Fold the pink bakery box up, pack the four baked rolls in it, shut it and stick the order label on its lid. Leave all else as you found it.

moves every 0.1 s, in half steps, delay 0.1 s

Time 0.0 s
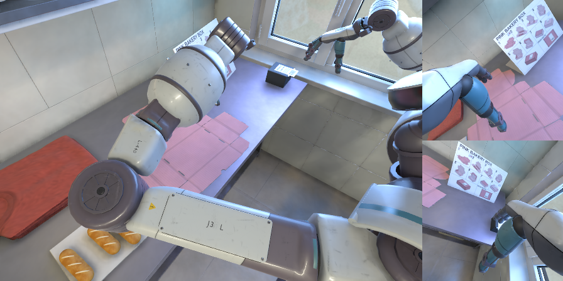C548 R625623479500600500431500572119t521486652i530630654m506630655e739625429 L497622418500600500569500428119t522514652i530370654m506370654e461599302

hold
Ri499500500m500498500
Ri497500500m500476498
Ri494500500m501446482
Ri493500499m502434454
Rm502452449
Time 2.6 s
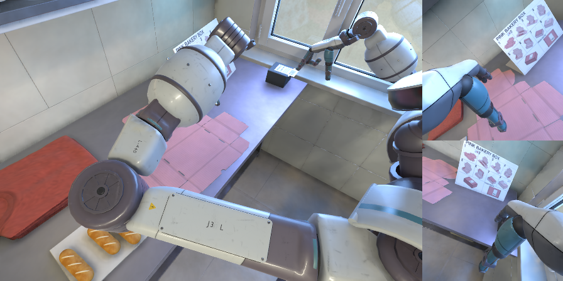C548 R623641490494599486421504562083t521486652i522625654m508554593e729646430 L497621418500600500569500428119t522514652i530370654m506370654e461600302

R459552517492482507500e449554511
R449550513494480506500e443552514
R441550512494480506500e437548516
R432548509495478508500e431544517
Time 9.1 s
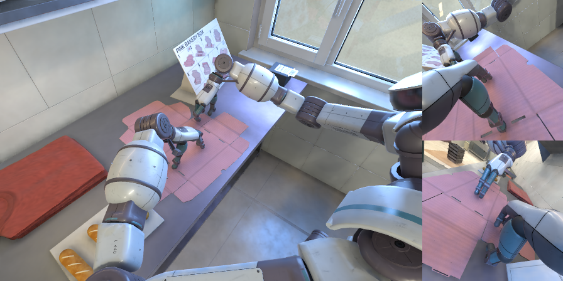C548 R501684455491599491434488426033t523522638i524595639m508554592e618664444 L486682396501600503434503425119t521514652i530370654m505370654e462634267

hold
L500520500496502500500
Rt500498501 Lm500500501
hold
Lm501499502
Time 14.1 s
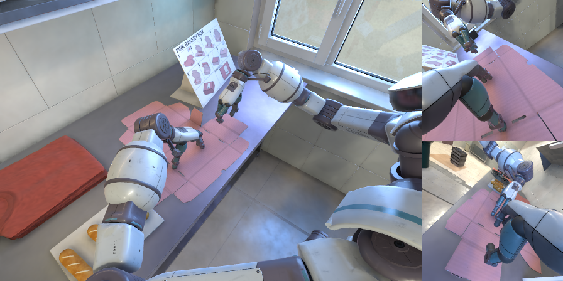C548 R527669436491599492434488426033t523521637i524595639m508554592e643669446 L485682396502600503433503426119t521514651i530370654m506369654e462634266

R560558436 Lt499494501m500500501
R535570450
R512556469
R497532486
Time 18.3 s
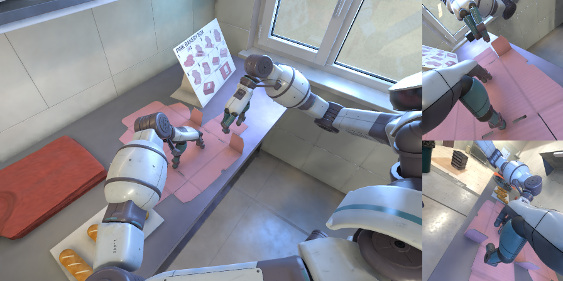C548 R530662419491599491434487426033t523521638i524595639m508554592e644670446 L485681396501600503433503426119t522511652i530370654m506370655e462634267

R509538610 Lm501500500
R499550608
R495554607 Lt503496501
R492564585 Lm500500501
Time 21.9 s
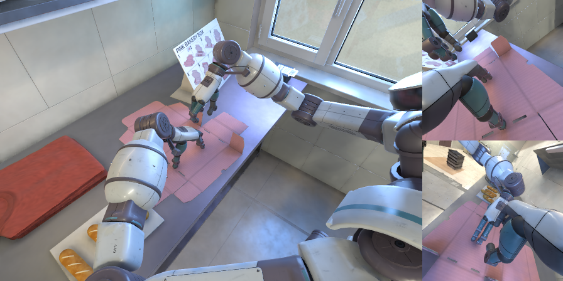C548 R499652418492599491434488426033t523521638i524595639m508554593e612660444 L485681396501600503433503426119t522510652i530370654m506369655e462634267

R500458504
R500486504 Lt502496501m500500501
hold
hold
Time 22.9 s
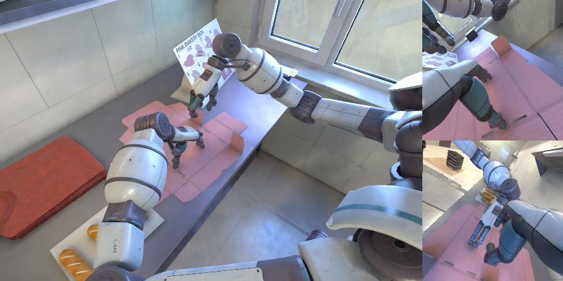C548 R499645418492599491434488426033t523521638i524595639m508554592e610657444 L485681396501600503433503426119t522510652i530370654m506369655e462634267

Lm500501501
hold
Rt500499501i499501501
Rt501495506i499507507
Rt501484514i498519514
Rt501474513i498526512
Rt497472507i499525505
Rt497481501
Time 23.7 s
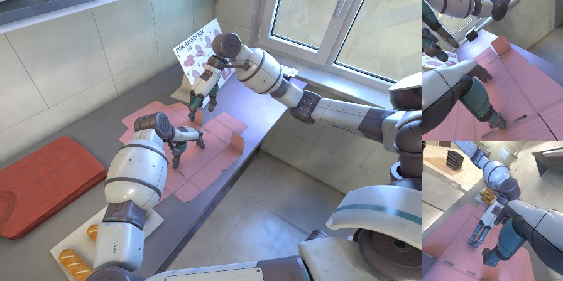C548 R499645418491599491434488426059t524505651i521615653m508554592e610657444 L485681396501600503433503426119t522510652i530370654m506369655e462634267

Rt498491499
Ri501501500
Lm499501500
Rt500506501i500492502 L500516500
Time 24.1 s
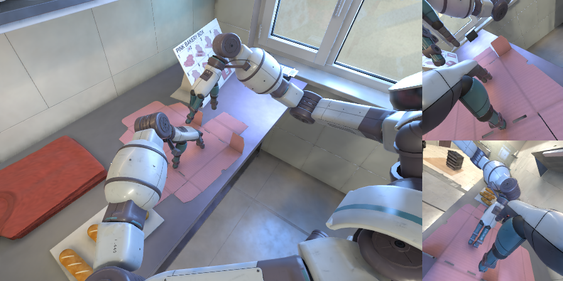C548 R499645418491599491434488426085t522487652i521630653m508554592e610657444 L485681396501600503433503426119t522510652i530370654m506369655e462634267

R498506502t500510501i500488502 L498498498
R498510502i500491501 L492474495e496480496
R498512500t500506500i500495500 L465452490502500498500t501497501m500501501e495476488
R500508498t500505501i500497501 L435444486506500496500t498505499m501500500e495476482
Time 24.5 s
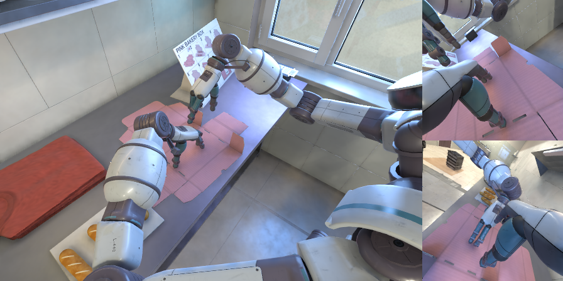C548 R498646419492599491434488426071t522495653i522618655m508554592e610657444 L485680396501600501433502426117t524507653i530370654m505370654e462633267

R500510498t500512501i501488501m500500497e506502504 L411456482507500491500t498507499e497486480
R498510500t500501500i500499500m500500501 L397470483507498491500e499490486
Rm500500501 L411482486508498493500
Ri499506499 L437488490506500496500
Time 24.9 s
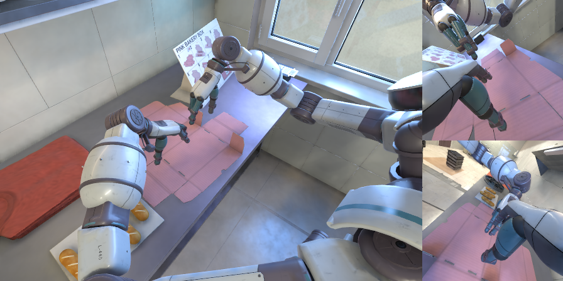C548 R498648419491599491434488426058t522504654i522610656m508554591e611657445 L468670392506600507433509426119t522514652i530370654m506370655e461629263

L468494494
L490498499
hold
hold
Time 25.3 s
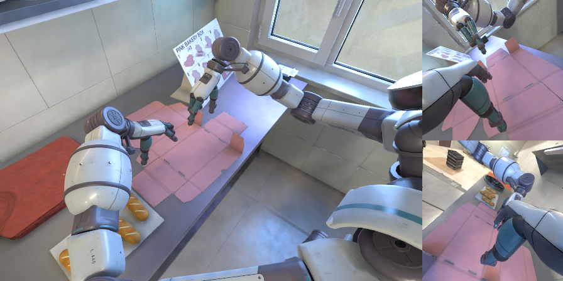C548 R498648419492599491434488426066t522499653i521616655m508554593e611658444 L459668391509599509433513426119t522514652i530370654m506370655e461629262

hold
hold
R502500498
hold
hold
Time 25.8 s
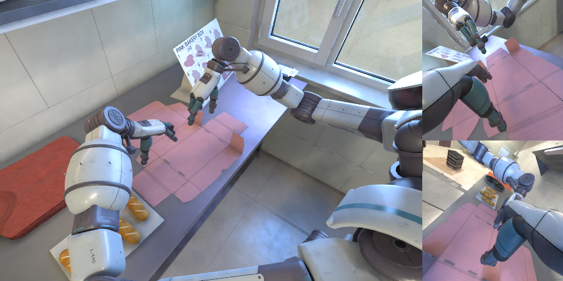C548 R498648418492599491434488426066t522499653i521616655m508554593e611658444 L459668391508599509433512426119t522514652i530370654m506370655e461629262

hold
Lm500501500
R500500500 Li498500500m500518499
Li495500500m500549485
Li493500499m502567457
Li494500499m503552443
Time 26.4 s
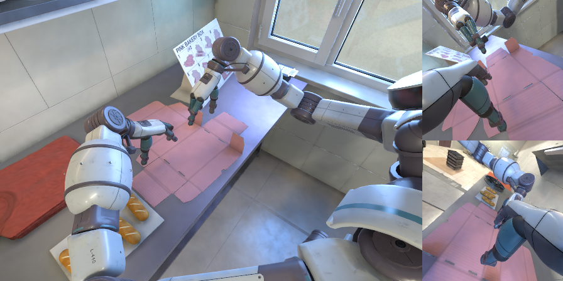C548 R499648418492599491434488426066t522499653i521616655m508554593e611658444 L459668391508599509433512426111t522514652i528371653m506393652e461629262

Lm503524457
Lm501506480
Lm500501494
hold
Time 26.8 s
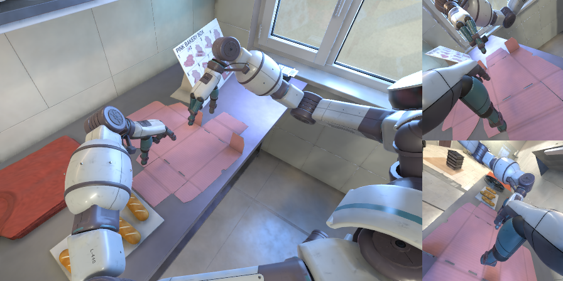C548 R499648418492599491434488426066t522499653i521616655m508554593e611658444 L459668391508599509433512426086t522514652i522371653m509445595e461629262

Lm500500499
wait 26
Ri500501500
Rt499497500i500505500
Rt499492500i500509499
Rt500489499i501511498
Rt501491499
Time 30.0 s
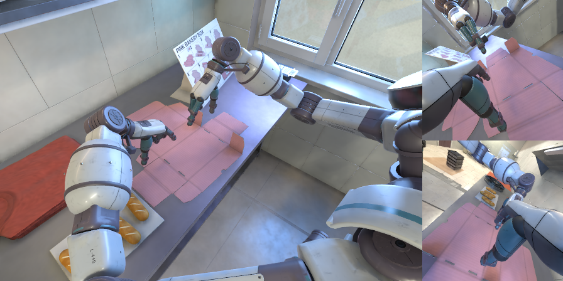C548 R499648418492599491434488426072t521495653i521622654m508554593e611658444 L459668391508599509433512426086t522514652i522371653m509445593e461629262

hold
hold
hold
hold
R513506515t499507501i499490502
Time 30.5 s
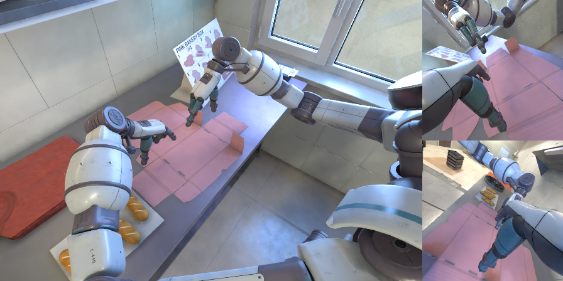C548 R499648418492599491434488426085t522487652i522629653m508554593e611658444 L459668391508599509433512426086t522514652i522371653m509445593e461629262

R526510530t499510501i499487502
R535514538t500512501i500485502
R535514538t500511500i500488500
R532514536t500511500i500489500
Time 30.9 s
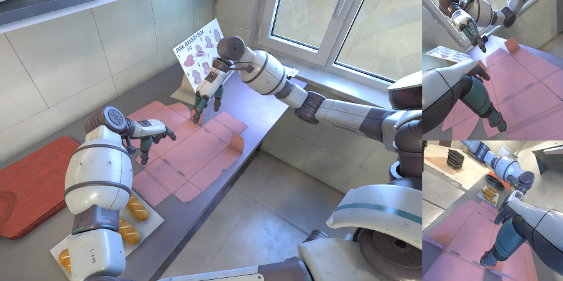C548 R504650424491599491434488426065t522498653i521614655m508554593e616659446 L459668391508599509433512426086t522514652i522371653m509445593e461629262

R530512536t500511500i500490496 L502500500
R530512536t500509498i501490490 L520502503498500502500
R533514538t501510492i501494492 L541502507496500502500
R532514536t502511485i501496492 L567502514494500504500
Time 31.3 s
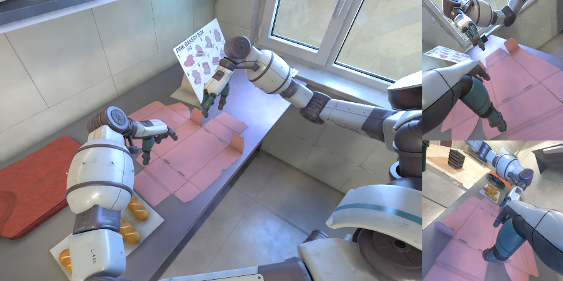C548 R511653432491599491434487426045t522512652i522599648m508554593e623660448 L462668391507599508433511426086t522514652i522371653m509445593e461629262

R533514538t500504494i501497493 L585504516492500507500e497492512
R532512536t500500497 L593506516492500507500
R535512538t500501496 L585510514492498507500
R532514536t501503494 L559536510
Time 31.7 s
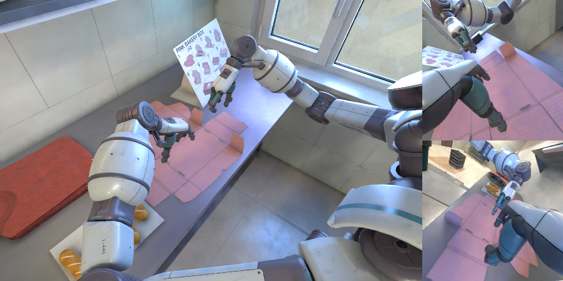C548 R518656440491599491434487426036t523518643i523595640m508554593e630661449 L479669394503600503433504426086t522514652i522371653m509445593e461628265

R530514536 L530560506498500502500
R530514536 L510556501
R530512536 L502534500
R532512536 L500522500e502504498
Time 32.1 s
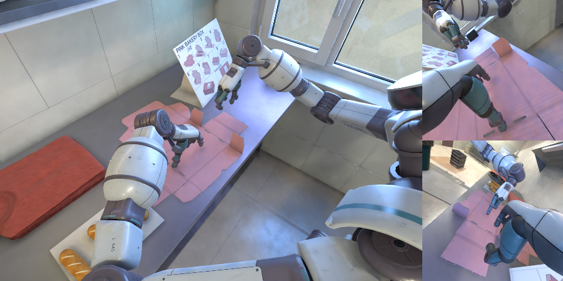C548 R525659448491599491434487426033t523521638i523595639m508554593e637661450 L485679395501600501434501425086t522514652i522371653m509445593e462632267

R532516536500498500500 L500522500e500500498
R526528530 L500522500e502506500
R520544523 L500524500e502510498
R509562511 L498524498
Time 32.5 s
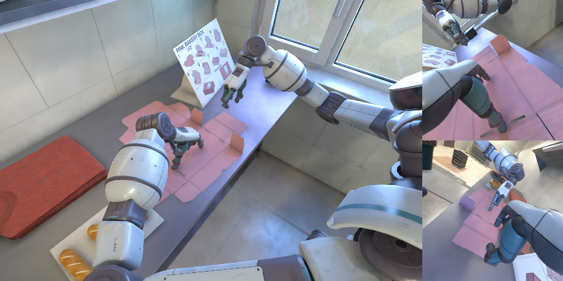C548 R531663455491599491435487425033t523521638i523595639m508554593e643662451 L486682396500600501434501425087t521516651i521371652m509445593e462633267

R500578504
R494580498 Lt500497501
R492574495 Lt501497501
R494550496
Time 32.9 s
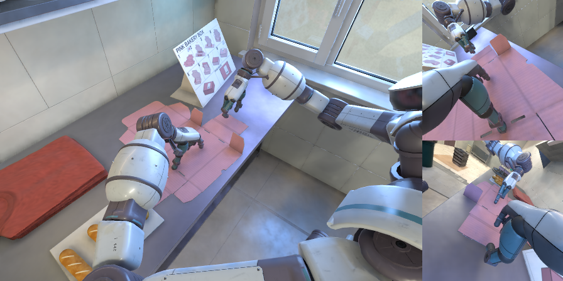C548 R532679455491599490435487425033t523521638i523595639m508554593e646668448 L486682396500600501434500425088t521515651i521370652m509445593e462633267

R496526500 Lt501496501
R498512502
R498512500
R498510500 Li501503501
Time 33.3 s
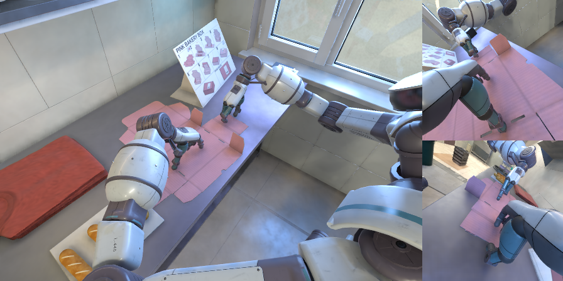C548 R531684455491599491435487425033t523522637i523595639m508554593e647670446 L486682395500600501434500425088t521515651i521370652m509445593e462633267

R496510500 Lt501495502i501505501
Rt500499501 Li501506502
Li501508502
Rt500499502 Lt501494502i501510504
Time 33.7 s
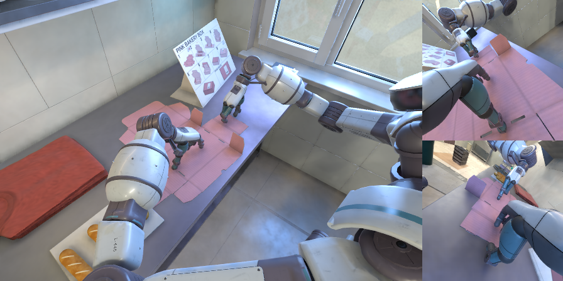C548 R531684455491599491434488425033t523522637i523595639m508554593e647670446 L486682396500600501434500425087t521515651i522370652m509445593e462633267

R494508496 Li501511503
R489504493t500499502 Li501512503
R487504491t500499502 Lt502494502
R487506489 Lt502493502
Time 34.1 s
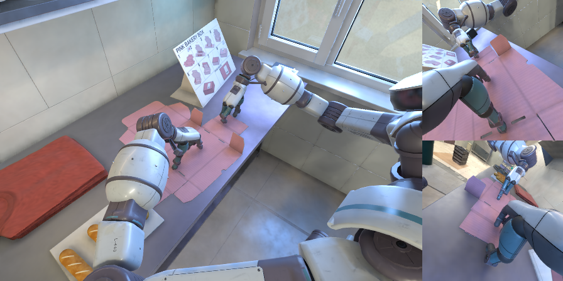C548 R530683454491599491434488425034t523521638i523595639m508554593e647670446 L486682396500600502434501425085t521516651i522376654m509445593e462633267

R489506491 Li501506501
R489508493 Lt501491503i501504501
Rt501502500 Li501502501
R492510495t501503499 Lt502490503i501501500
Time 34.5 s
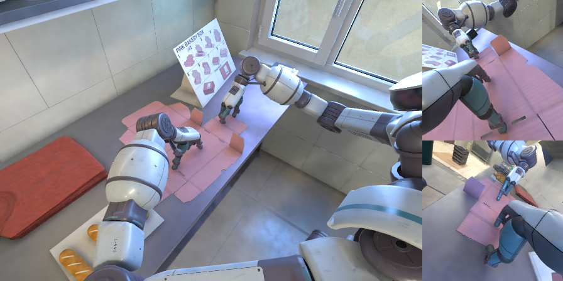C548 R529683453492599492434488426037t523518639i523595639m508554593e646670446 L486682396500600502434502425085t521516651i522377655m509445593e462633267

Rt501504499 Li501501500
Rt501505498 Lt502490503i501501500
Li500499500
R494506496t500505498
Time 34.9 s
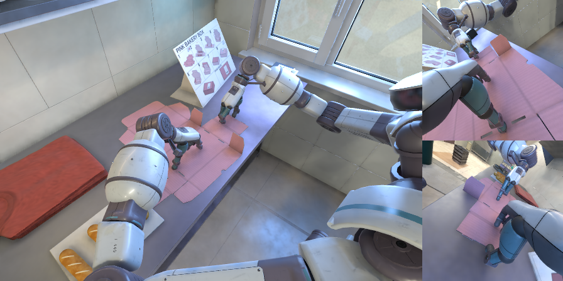C548 R529683453492599492434489425036t524519639i523595639m508554593e645670446 L486682396500600502434501425085t522516651i522376654m509445593e462633267

R496498496t500505498 Lt501489503i500498499
R496486498 Li500498499
R496472496t500506497 L500524500
R491462493 Lt501489503i500497499
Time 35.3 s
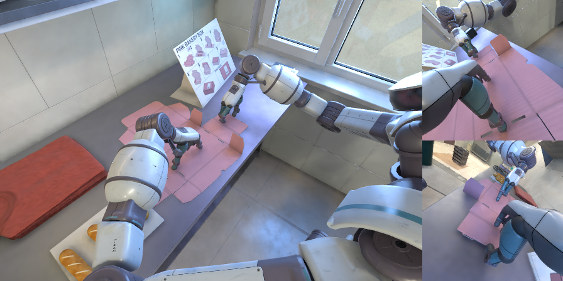C548 R529681453492599491435488425035t524520639i523595639m508554593e645670446 L485682395500600501433501425085t522515652i522374654m509445593e462633266

R487454489e489480511 Li500496499
R483448485
R481444481 Li500496499
R481454481 Li500497499
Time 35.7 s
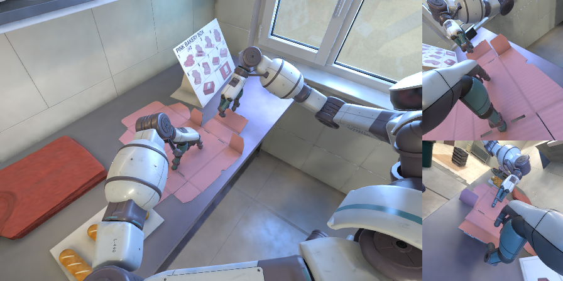C548 R527670451491599491435488425032t524522637i523595639m508554593e643666448 L485682395500600501434500425085t521514652i522372653m509445593e462633266

Li500497499
R494496498 Lt501490502
Rt500502500 Li500497499
Lt501491502
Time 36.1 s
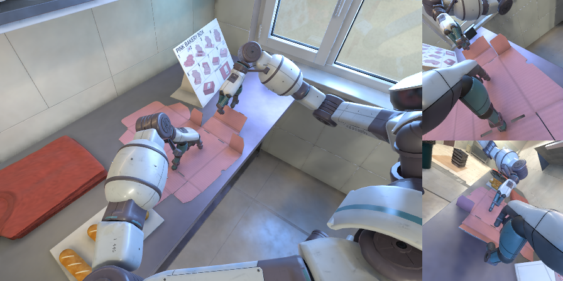C548 R526666449491599491435488425031t523523636i523595639m508554593e640664449 L485682395499600501434500425085t521513652i522371653m509445593e462633267

Rt500501500 Lt501492502
R496500498 Lt501494501i500497499
R485480487t500501500 Lt501495501
R472456474
